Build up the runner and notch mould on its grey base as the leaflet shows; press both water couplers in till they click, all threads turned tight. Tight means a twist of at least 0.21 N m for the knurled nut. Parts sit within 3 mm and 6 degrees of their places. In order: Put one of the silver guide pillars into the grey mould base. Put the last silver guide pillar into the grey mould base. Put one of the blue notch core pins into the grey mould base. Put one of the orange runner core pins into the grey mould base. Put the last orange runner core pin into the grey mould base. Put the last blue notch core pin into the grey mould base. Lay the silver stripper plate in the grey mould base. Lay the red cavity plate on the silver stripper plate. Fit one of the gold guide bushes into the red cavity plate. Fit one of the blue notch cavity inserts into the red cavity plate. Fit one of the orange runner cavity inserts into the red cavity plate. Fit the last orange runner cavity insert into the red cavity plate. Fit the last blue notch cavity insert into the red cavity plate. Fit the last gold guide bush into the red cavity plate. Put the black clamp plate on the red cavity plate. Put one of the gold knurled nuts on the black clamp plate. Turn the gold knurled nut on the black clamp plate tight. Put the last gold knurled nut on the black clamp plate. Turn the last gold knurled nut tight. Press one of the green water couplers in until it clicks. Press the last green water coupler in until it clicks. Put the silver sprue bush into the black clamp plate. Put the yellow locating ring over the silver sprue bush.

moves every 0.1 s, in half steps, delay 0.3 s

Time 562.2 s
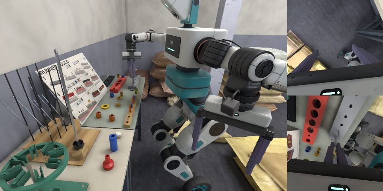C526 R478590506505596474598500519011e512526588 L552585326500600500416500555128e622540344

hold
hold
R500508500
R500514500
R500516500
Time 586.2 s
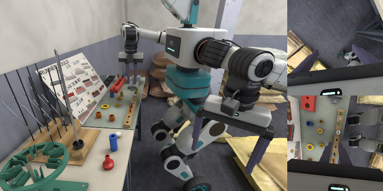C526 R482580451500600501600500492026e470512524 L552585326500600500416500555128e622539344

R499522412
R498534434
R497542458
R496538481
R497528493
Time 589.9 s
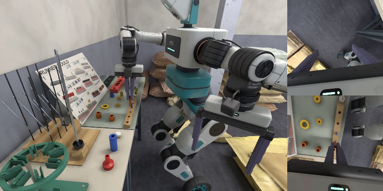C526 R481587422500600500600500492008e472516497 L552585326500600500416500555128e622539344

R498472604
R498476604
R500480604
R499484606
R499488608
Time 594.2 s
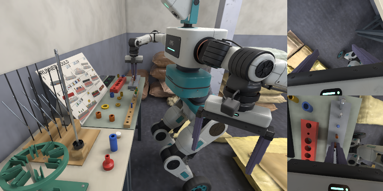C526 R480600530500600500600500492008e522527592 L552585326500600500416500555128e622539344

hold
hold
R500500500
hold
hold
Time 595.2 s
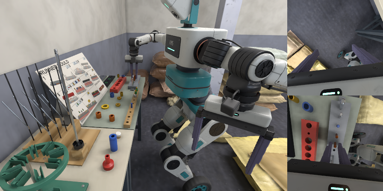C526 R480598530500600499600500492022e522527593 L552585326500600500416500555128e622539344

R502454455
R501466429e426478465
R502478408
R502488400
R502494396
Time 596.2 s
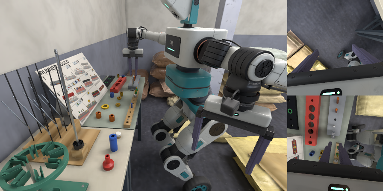C526 R481582495500600500600500492026e490519572 L552585326500600500416500555128e622539344

R503502394
R503504394
R502504396e478488395
R502506396e486492397
R500508398
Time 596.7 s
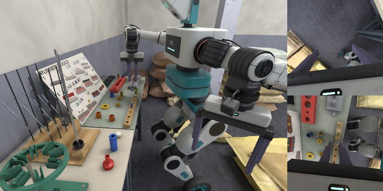C526 R482583465500600500600500492026e473516543 L552585326500600500416500555128e622539344

R501516402
R501526410
R500538434
R499546459
R498540481
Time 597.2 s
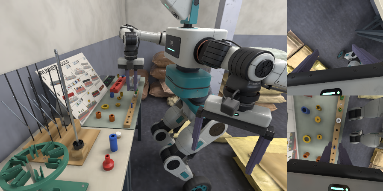C526 R483586437501600500600499492026e469516514 L552585326500600500416500555128e622539344

R497528495500500502500
R498516500
hold
hold
hold
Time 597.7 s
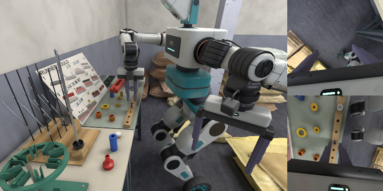C526 R483595429500600500600500492026e470521503 L552585326500600500416500555128e622539344

R500508502
R500518502
R500526502
R500528500
R500524498
R500518500
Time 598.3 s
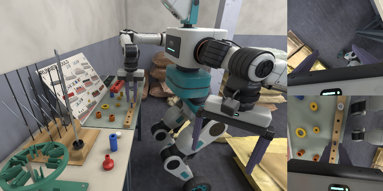C526 R482597429500600500600500492026e470522503 L552585326500600500416500555128e622539344

hold
hold
hold
R500500500500500500474
hold
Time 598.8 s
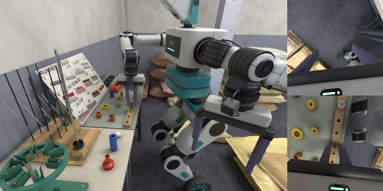C526 R482603429500600500600500492026e470525503 L552585326500600500416500555128e622539344

hold
hold
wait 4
R500488500
R500470500
R500448500
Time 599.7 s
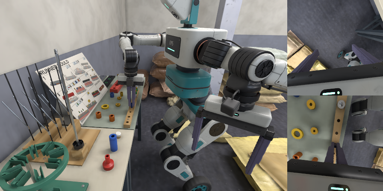C526 R482603429500600500600500492008e470525503 L552585326500600500416500555128e622539344

R500428502
R500414510
R500412520
R499432534
R499456551
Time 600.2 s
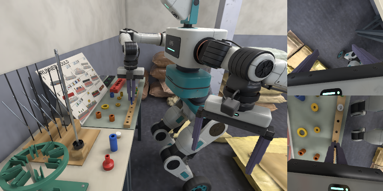C526 R482592430500600500600500492008e470520504 L552585326500600500416500555128e622539344

R498476575
R497488598
R495492605
R495494607
R497498608e523502610
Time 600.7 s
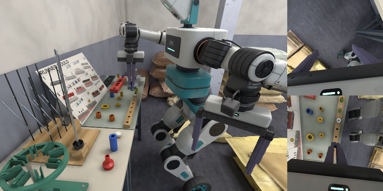C526 R482576442499600499600500492008e470512516 L552585326500600500416500555128e622539344

R498498610e533504610
R496498610e542510608
R494500609e552512606
R496500610
R497500608
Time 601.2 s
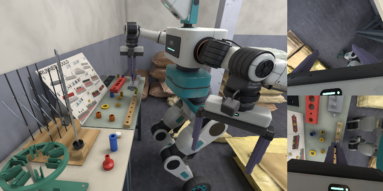C526 R481574472499600499600500492008e475513547 L552585326500600500416500555128e622539344

R497502608
R497504606
R497510596
R497520579
R496542556
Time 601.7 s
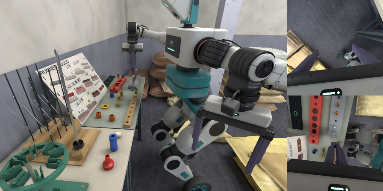C526 R480574502500600499600500492008e494518575 L552585326500600500416500555128e622539344

R498562536
R500574520
R498574508500500500500
R500556502
R500534500
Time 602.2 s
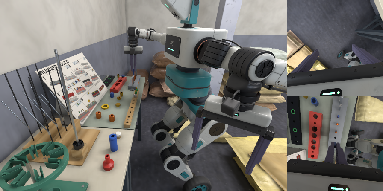C526 R479584521500600500600500492008e512525588 L552585326500600500416500555128e622539344

R500514500
R500504500
hold
hold
R500500500
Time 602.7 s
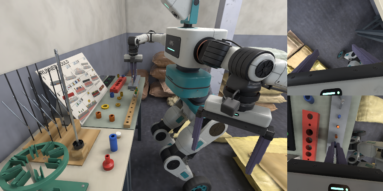C526 R479597522500600500600500492008e513527589 L552585326500600500416500555128e622539344

R500504500
R500512500
R500516500
R500510500
R500504500
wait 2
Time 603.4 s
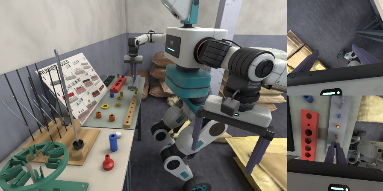C526 R479599522500600500600500492008e513528589 L552585326500600500416500555128e622539344

R500508500
R500516500
R500516500
R500512500
R500506500
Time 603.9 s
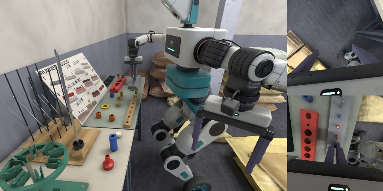C526 R479600522500600500600500492008e513528589 L552585326500600500416500555128e622539344

R500502500
hold
hold
R500502500500500500514
hold
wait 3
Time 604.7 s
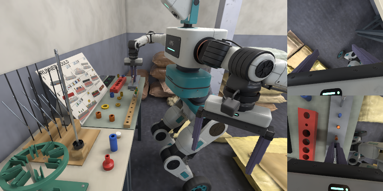C526 R479603522500600500600500492008e513529589 L552585326500600500416500555128e622539344

hold
R500488500500500500540
R498474500
R496456499
R491444502
R476448507
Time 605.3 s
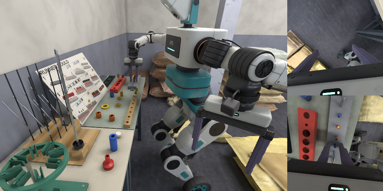C526 R479602522500600500600500492044e513529589 L552585326500600500416500555128e622539344

R457458511e489486494
R431474516500498500500e478486487
R411486521
R403496524
R400500525502500502500
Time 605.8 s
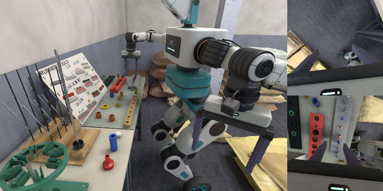C526 R474589523500600500600500492062e512526588 L552585326500600500416500555128e622539344

R398504525
R398506525
R398508525501500504500
R398510525
R398514525e453496455
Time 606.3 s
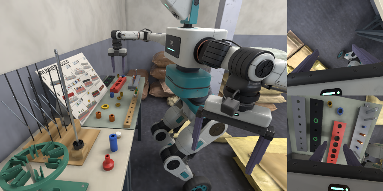C526 R447587530500600500600500493062e501525582 L552585326500600500416500555128e622539344

R401518523501498504500
R409526521
R424538518
R446550513
R467556509
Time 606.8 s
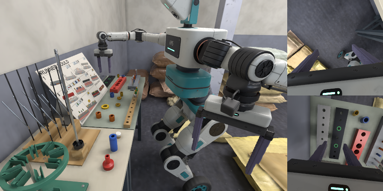C526 R420590536499600500600501494062e488525570 L552585326500600500416500555128e622539344

R487548505
R496532501
R498516500
hold
hold
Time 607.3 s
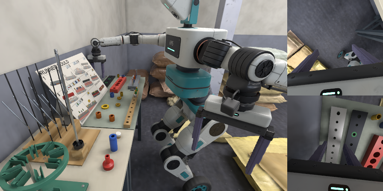C526 R407603539499600500600501494062e480530560 L552585326500600500416500555128e622539344

hold
R497506503
R492514507
R495520503
R498522500
R500518500
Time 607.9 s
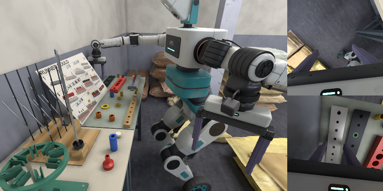C526 R407605540498600500600502494062e480531560 L552585326500600500416500555128e622539344

R500514500
hold
R500502500
hold
hold
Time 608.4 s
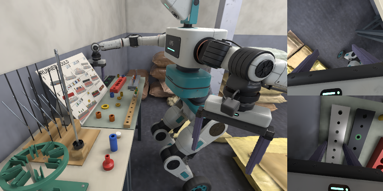C526 R406610540498600500600502494062e480533559 L552585326500600500416500555128e622539344

R500500500500500500460
R500500500500500500460
R500500500500500500460
hold
R500500500500500500460
R500500500500500500490
R500500500500500500490
R500500500500500500490
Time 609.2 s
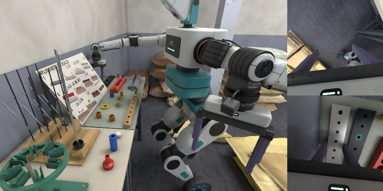C526 R406611540498600500600502494056e480533559 L552585326500600500416500555128e622539344

hold
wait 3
R500496500
R500492500
R500484500
R500474500
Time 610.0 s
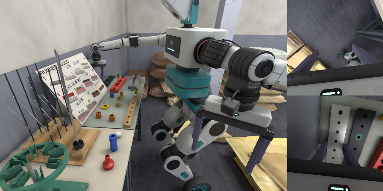C526 R406611540498600500600502494056e480533558 L552585326500600500416500555128e622539344

R498468498
R498470498
R500472498
hold
hold
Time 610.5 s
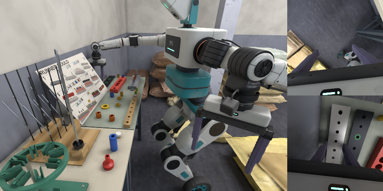C526 R406608540498600500600502494056e480532559 L552585326500600500416500555128e622539344

hold
R504486499
R511480498
R527476500
R543476499
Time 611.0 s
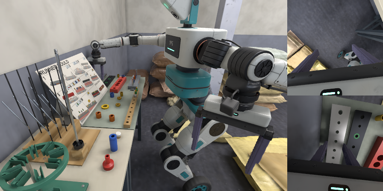C526 R406606540498600500600502494056e480531559 L552585326500600500416500555128e622539344

R562472497
R575466496
R585462496
R593460494
R598462493498502498500
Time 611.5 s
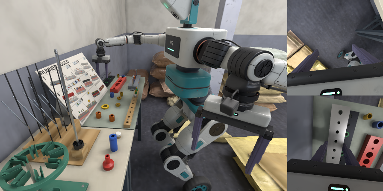C526 R417601540497600501600503494056e486529568 L552585326500600500416500555128e622539344

R598462491
R598462491
R596460492
R596460492
R596462492
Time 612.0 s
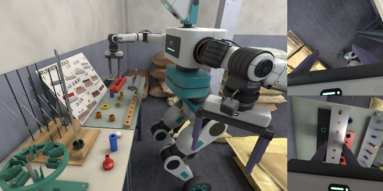C526 R443593538497600500600503493056e503527583 L552585326500600500416500555128e622539344

R590466491
R584472492
R569476493
R555482494500500500500
R536490496
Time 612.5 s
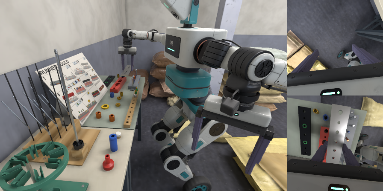C526 R469585536497600500600503493056e519526591 L552585326500600500416500555128e622539344

R523498499
R509504498
R502508498
hold
hold
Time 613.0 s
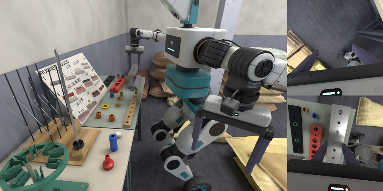C526 R480584535497600500600503493056e527526594 L552585326500600500416500555128e622539344

hold
R500492500
hold
R500494500500502500500
R500498500
R502506500
R502512500
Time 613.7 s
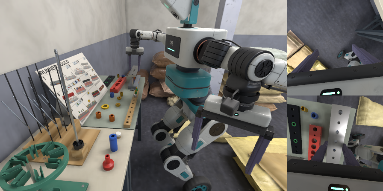C526 R480586535497600500600503493056e527526594 L552585326500600500416500555128e622539344

R500516500
R500516498
R500506498
hold
hold
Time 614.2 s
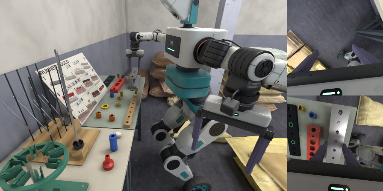C526 R480591535497600500600503492056e528527594 L552585326500600500416500555128e622539344

R502496502
R502494502
R502488502506500499500
R500480500508500500500
R498478500
R500482500
R502488498
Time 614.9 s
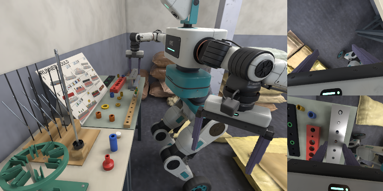C526 R480591535498600501600502492056e528527594 L552585326500600500416500555128e622539344

R506490499
hold
hold
R500492498
R498492500
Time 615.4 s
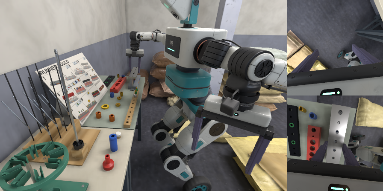C526 R480589535497600503600503492056e527527594 L552585326500600500416500555128e622539344

R500492502
R499492504
hold
hold
R500492502
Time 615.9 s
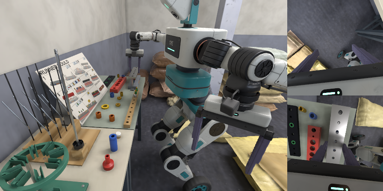C526 R480589535498600502600502492056e526527594 L552585326500600500416500555128e622539344

R500492498
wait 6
R498492498
hold
hold
hold
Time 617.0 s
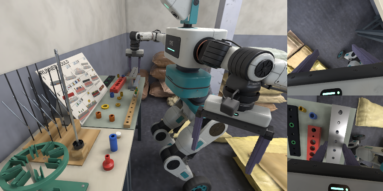C526 R480589535498600503600503492056e526527594 L552585326500600500416500555128e622539344

R500494500
R502496500
R502500500
R500502500
R500500500
R500500500502500500500
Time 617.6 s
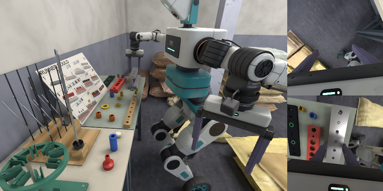C526 R480590535498600502600503492056e526527594 L552585326500600500416500555128e622539344

hold
hold
hold
hold
R500506498
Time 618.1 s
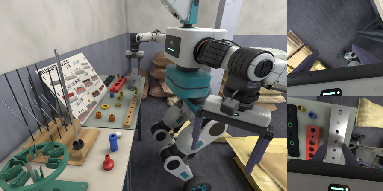C526 R480592535498600503600503492056e526527594 L552585326500600500416500555128e622539344

R500520498
R502526500
R502524500
R502524500
R500524500
R500516498
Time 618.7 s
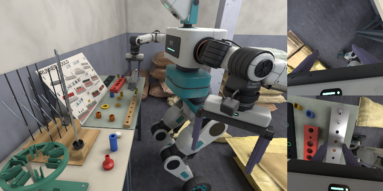C526 R480598535498600503600503492056e526527594 L552585326500600500416500555128e622539344

R500506498
R500498500
hold
hold
R500504500500498502512
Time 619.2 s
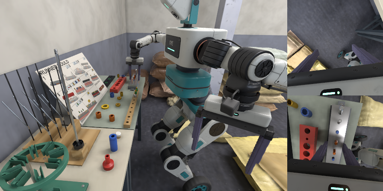C526 R480604535498600503600502492056e525528593 L552585326500600500416500555128e622539344

hold
hold
hold
hold
R502500500500500500500
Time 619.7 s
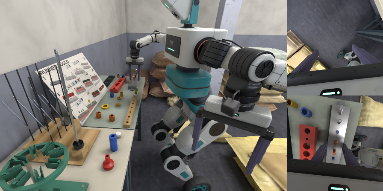C526 R480604535498600503600502492056e525528593 L552585326500600500416500555128e622539344

hold
hold
hold
R500490500
R500476500
R497460497
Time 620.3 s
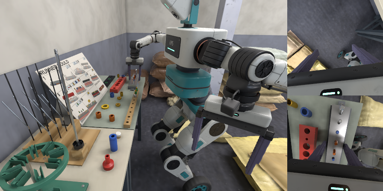C526 R480604535498600503600502493068e525528593 L552585326500600500416500555128e622539344

R488450491
R467452481498502500500
R447462472498504498500
R431476462498504498500
R420490456498504498500
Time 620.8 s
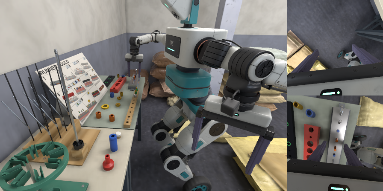C526 R479596534497600503600503493068e524527593 L552585326500600500416500555128e622539344

R418506455498504500500
R426522457e432502456
R443534469500502500500e454508467
R463540482500502502500e472514477
R484538490498502502500e488510489
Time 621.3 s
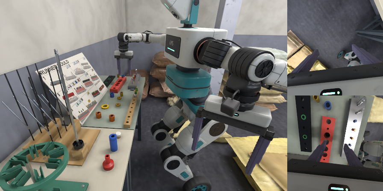C526 R460591524500600501599500489068e504529584 L552585326500600500416500555128e622539344

R495526497
R498512500
hold
hold
hold
